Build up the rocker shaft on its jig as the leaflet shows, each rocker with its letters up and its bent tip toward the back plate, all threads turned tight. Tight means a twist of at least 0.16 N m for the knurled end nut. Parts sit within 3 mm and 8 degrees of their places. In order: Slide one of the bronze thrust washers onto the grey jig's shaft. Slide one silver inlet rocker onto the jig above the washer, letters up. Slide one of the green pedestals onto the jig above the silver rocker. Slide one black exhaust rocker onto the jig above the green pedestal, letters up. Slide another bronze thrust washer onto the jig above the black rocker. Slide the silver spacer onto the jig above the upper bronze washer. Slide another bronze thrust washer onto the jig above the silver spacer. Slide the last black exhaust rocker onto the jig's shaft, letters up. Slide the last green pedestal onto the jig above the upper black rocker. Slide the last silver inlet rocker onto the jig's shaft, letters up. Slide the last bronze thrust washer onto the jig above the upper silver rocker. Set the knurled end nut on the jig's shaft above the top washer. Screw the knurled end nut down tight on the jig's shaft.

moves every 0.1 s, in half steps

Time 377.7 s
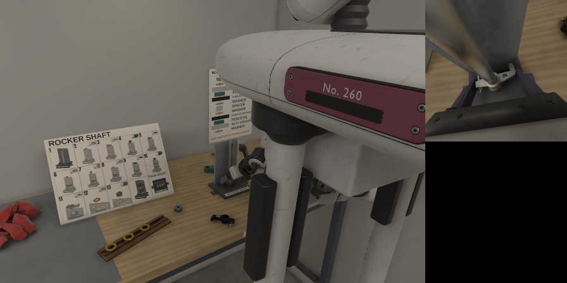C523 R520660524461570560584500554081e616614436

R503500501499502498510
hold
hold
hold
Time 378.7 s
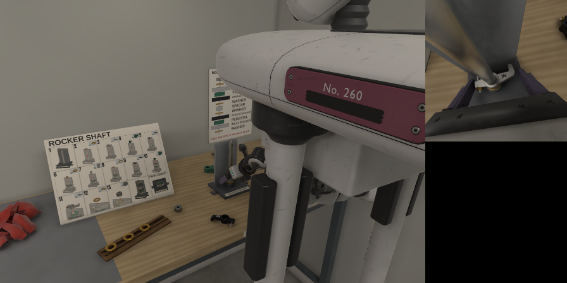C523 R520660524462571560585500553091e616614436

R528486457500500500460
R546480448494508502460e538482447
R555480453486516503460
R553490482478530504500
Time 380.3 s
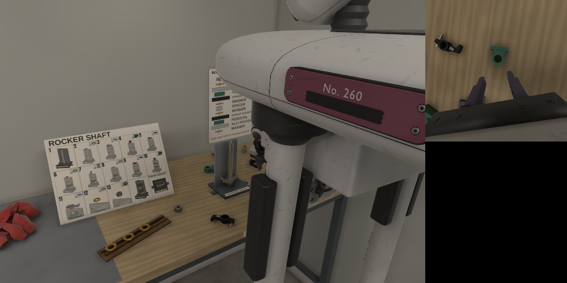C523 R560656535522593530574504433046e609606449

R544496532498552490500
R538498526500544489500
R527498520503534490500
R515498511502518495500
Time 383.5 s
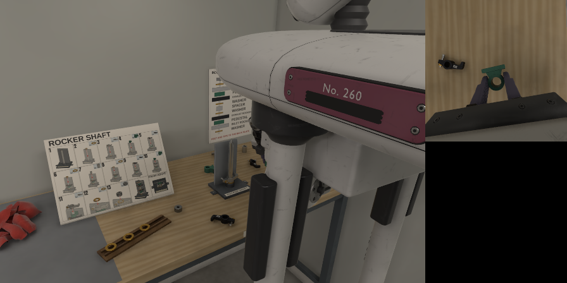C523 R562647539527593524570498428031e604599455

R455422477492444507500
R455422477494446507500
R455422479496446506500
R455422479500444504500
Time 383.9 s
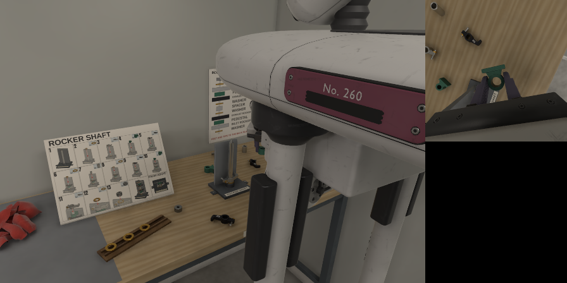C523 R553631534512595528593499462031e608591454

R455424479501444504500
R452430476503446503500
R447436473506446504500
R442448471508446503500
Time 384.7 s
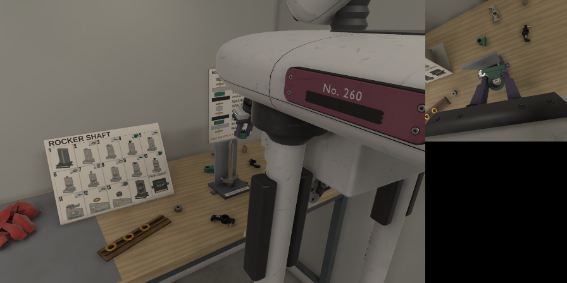C523 R530610522484592535593502538031e609586453

R460500479507474502500
R480500488503486501500
hold
R500500500
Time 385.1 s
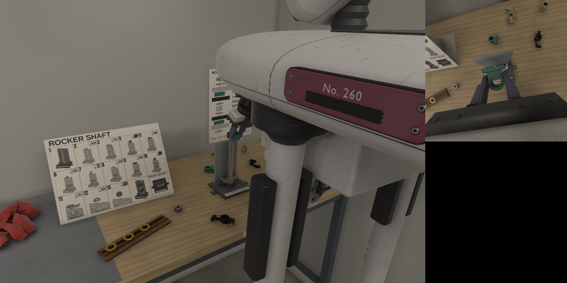C523 R523610518477591536585500553031e609587453

hold
hold
hold
R489500517e484504515
R478502532502498499500
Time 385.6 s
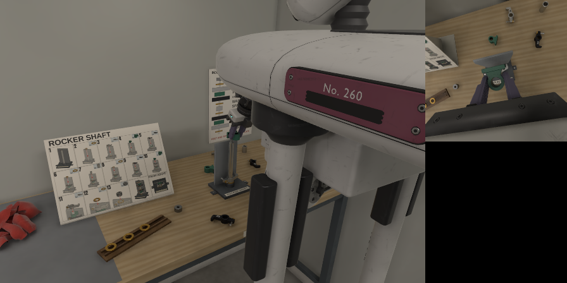C523 R523610518478591536585500553031e608587454

R479516529
R489526517
R498524505
R500518500501500502506
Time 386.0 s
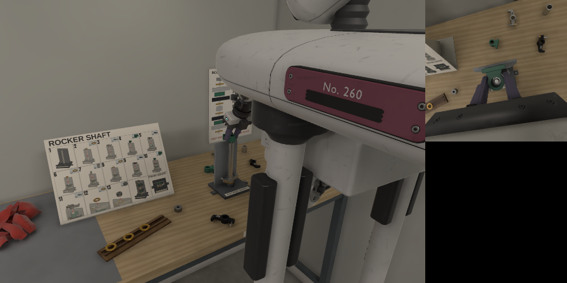C523 R519614524478591536584500554031e605589457

R499516498
R500518500
R500524500
R500530500503500501500
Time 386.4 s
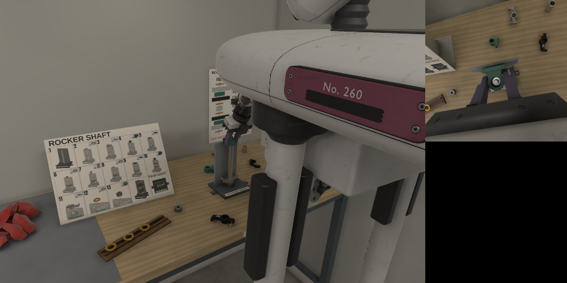C523 R519619524477590536584500554031e605592456

R500536500511500506500
R501538502522500513500
R501538502528500517500
R503538501529500519500
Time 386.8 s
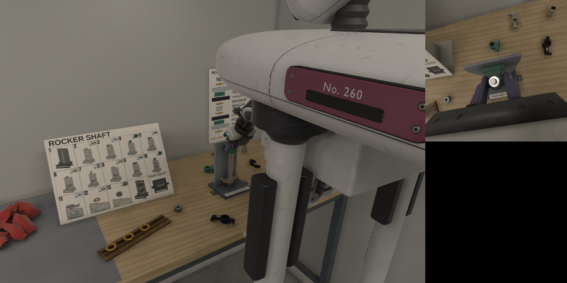C523 R519626524471584545584500554032e610603449

R501544502526500518500
R501552502522500513500
R500564500514500508500
R502574499
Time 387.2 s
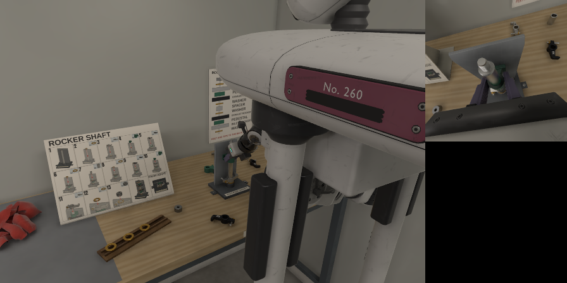C523 R518638524462570560584500554032e612618438

R500574500
R501568502
R500550500
R500532500
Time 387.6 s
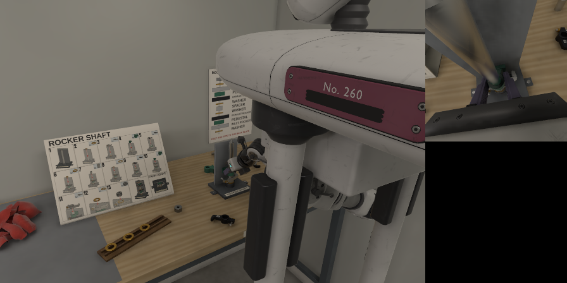C523 R518652524462570560584500554032e611626433

R502514499
hold
hold
R500500500499500498510
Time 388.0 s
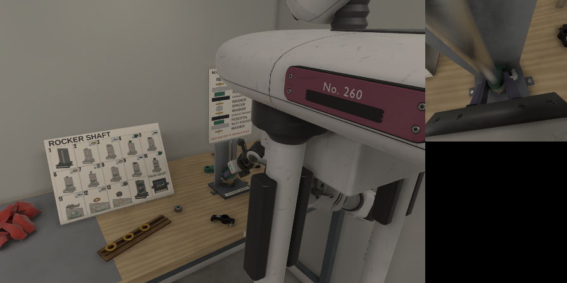C523 R518654524462570560584500554032e611627433

hold
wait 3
R500500500
hold
hold
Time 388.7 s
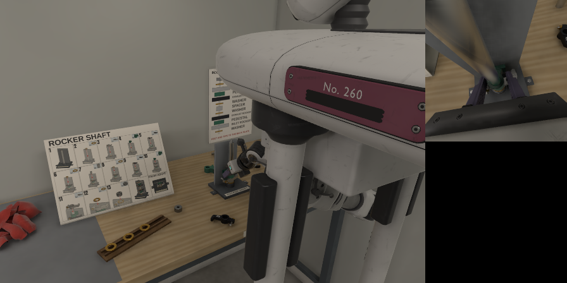C523 R518654524462571560584500554042e611626433

R511494483
R522488464
R535482446
R538480438
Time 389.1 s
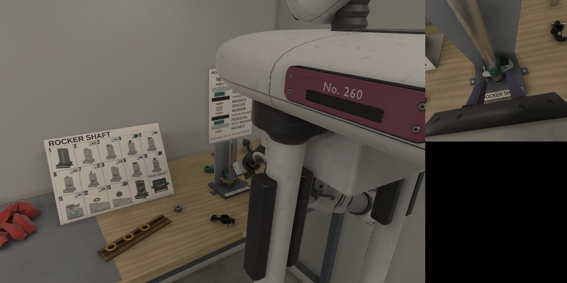C523 R524651515462571560584499554042e615626426

R535484446
R525490460
R513496478
hold
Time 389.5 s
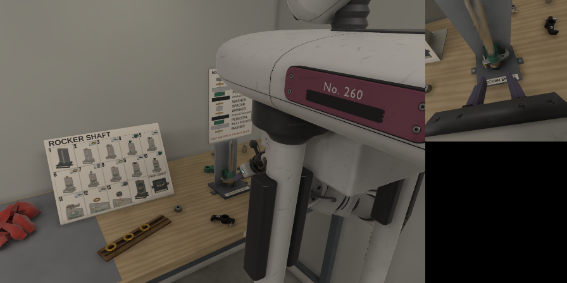C523 R528649508462570560584500554042e620625417

R500500500
hold
hold
B500498500
B501493500
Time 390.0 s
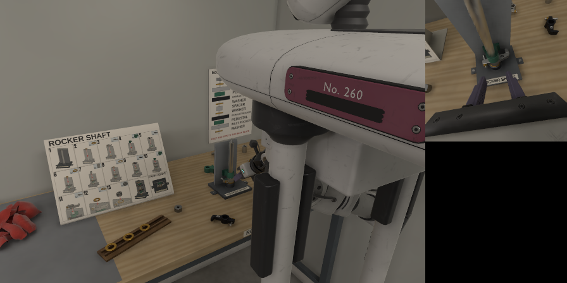C523 R529649508462571560584500554042e620625417

B501488500
B502483500
B502479500
B503475500
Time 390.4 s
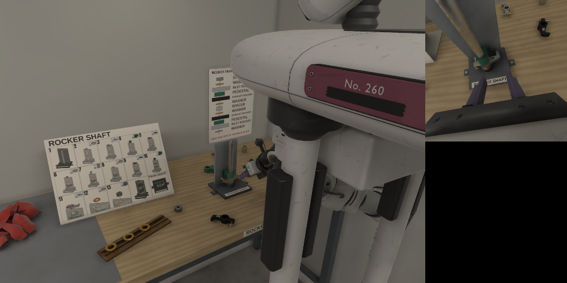C523 R535649513462571560584500554042e626625421

B503471500
B504467500
B504464500
B504462500
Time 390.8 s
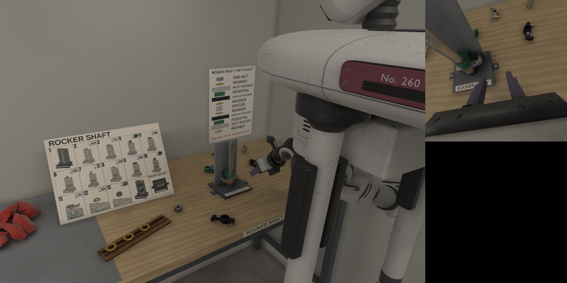C523 R548649521462571560584500554042e637625428

B504460501
B504458501
B504457500
B505456500
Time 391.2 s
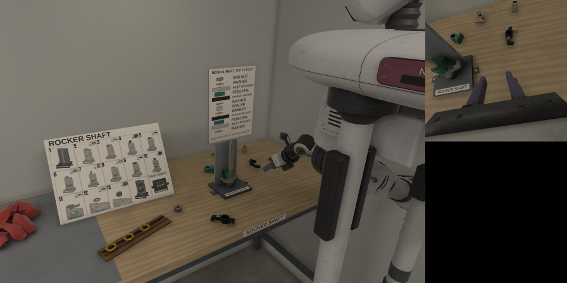C523 R561649529462571560584500554042e652625438

B505457500
B505457500
B504459500
B504460500
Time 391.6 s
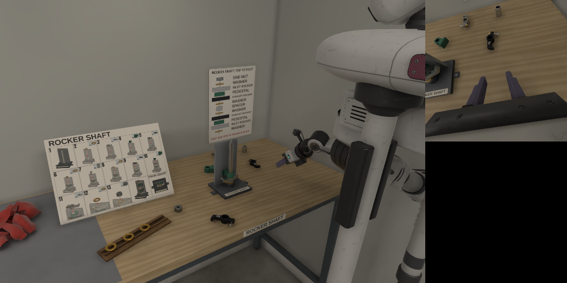C523 R579649540462571560584500554042e668625448

B504463500
B504466500
B503469500
B503472500
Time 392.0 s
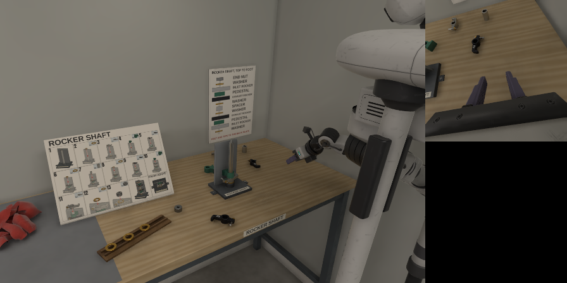C523 R591649548462571560584500554042e681625456

B503476501
B502481501
B501486500
B501490499
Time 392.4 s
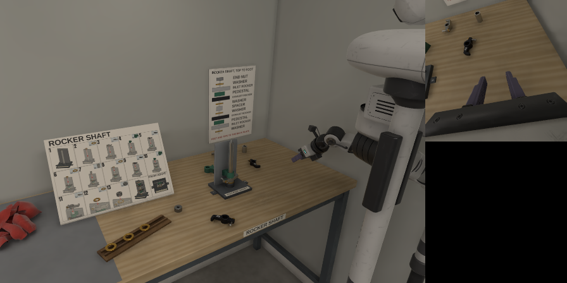C523 R597649552462571560584500554042e688625461

hold
hold
hold
hold
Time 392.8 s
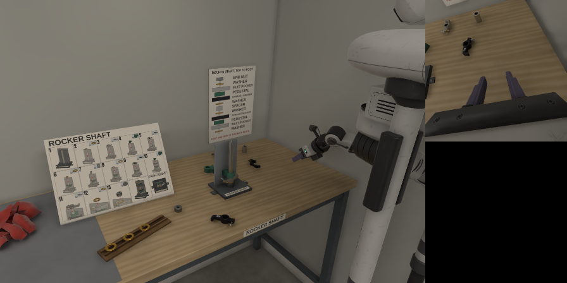C523 R598649553462571560584500554042e689625462

hold
hold
hold
R486502508488514502540
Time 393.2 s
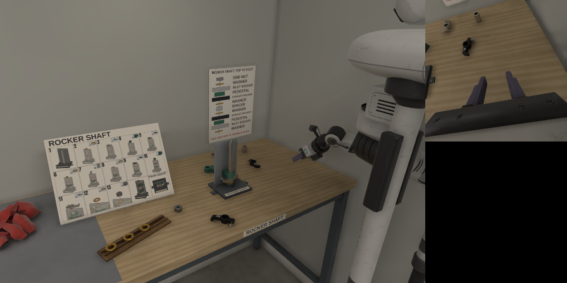C523 R598649553463571559585500553042e689625462

R472506515477528507540
R459510522471540507540
R455510523469546508540
R451508523471550507540
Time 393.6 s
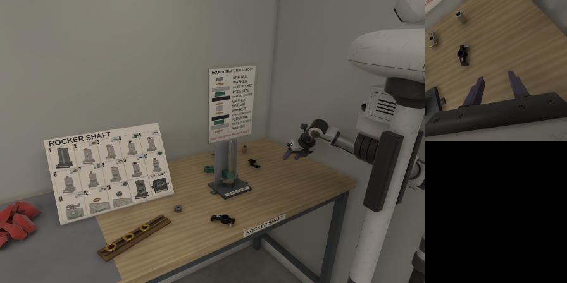C523 R590651557473581553595513529051e679628478

R454508524472552504540
R454508524474554504530
R454508524475554503500
R453506522478554500500e422474577
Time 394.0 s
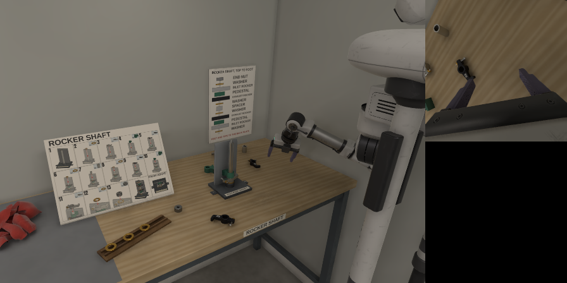C523 R579653563492591541597517481095e661628496

R453506522480556499500e434442579
R454506524484558498500e432432575
R454506524485558495500e427432567
R453504522489558494500e420430560
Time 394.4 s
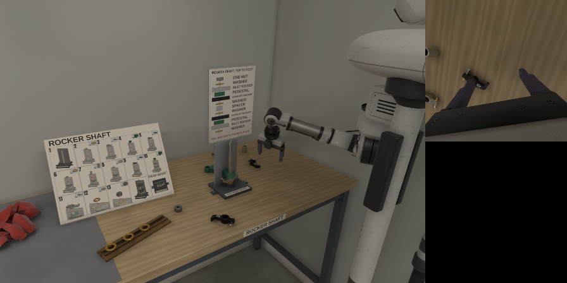C523 R569654568511595529580509441095e646615512

R453504522493558492500e415432552
R453504522495558491500e409432543
R453504522496558489500e402426535
R454502524499558487500e392442524
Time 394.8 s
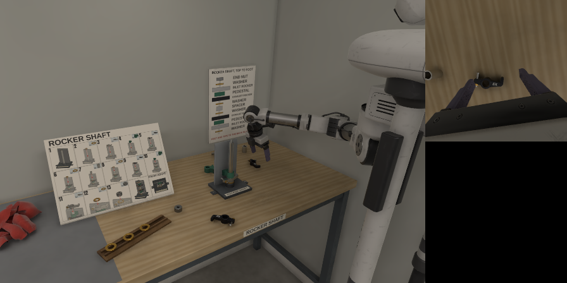C523 R559655573529594516548501412095e626600522

R455502523503556486500
R462504519503546486500
R472504515502534489500
R486502508502520495500
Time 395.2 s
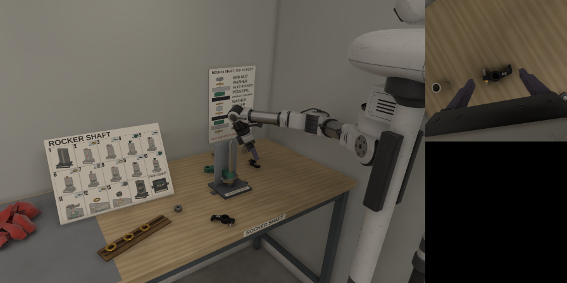C523 R551656576542591507518499402095e603596523

R496500501
hold
hold
R509516501
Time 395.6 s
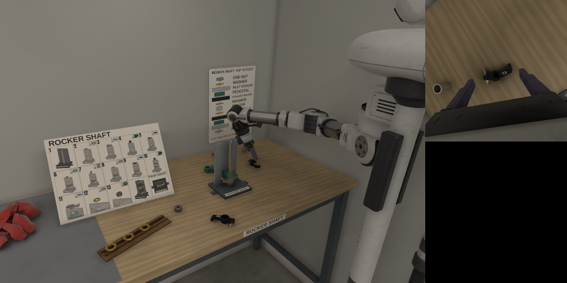C523 R551656576541591507517500401095e602596523

R516532502
R518542502
R511540500
R504534500
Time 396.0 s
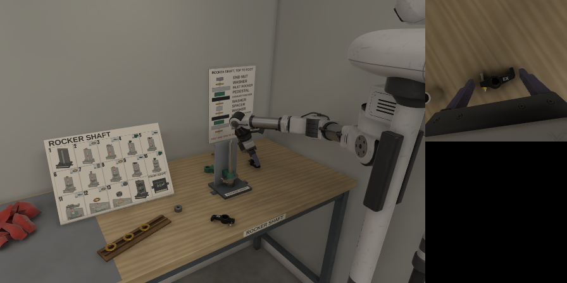C523 R554664577542591507517500401095e604600522

R502528499
R500518500
R500508500
R500502500
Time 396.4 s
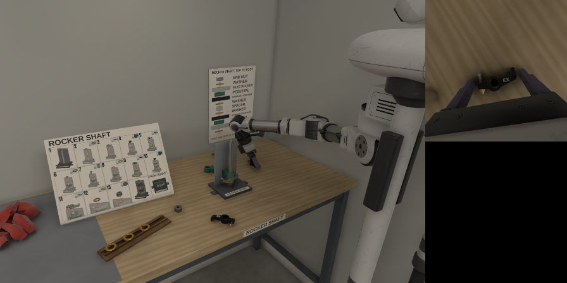C523 R554668577541591507517500401095e604601522

R500502500500500500478
hold
hold
hold
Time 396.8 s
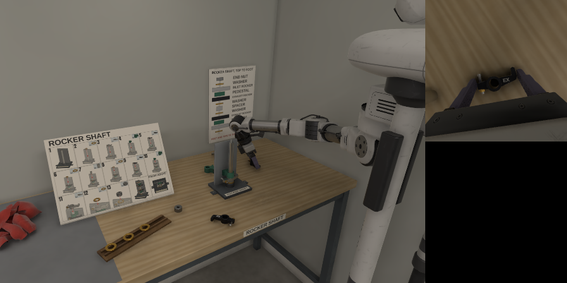C523 R554668577541591507517500401086e604602522

hold
hold
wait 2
R497474499500498500500
R495448498500496500500
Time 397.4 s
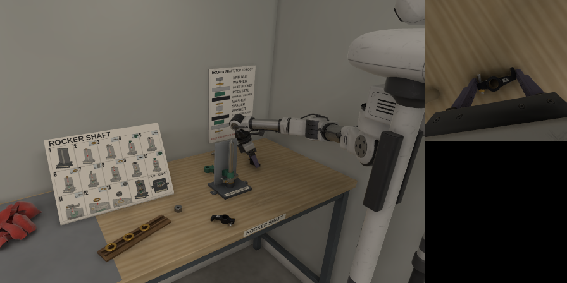C523 R554665577541591507518500402081e604601522

R491428493497488503500
R488422485494476507500e528452511
R483418477491460510500e537430512
R479418467489448511500e543424507
